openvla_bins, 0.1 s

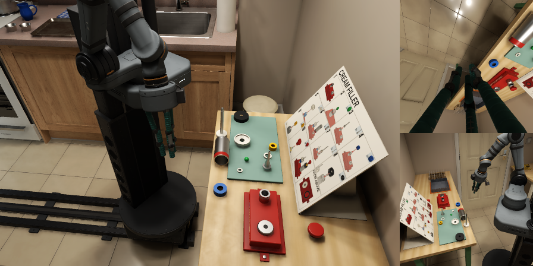R -90 53 864, 13 92 38, 51 -39 76, 23. Base. Camera 1615, -2 -75 -66

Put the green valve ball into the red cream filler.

138 128 132 124 102 114 45 128 128 128
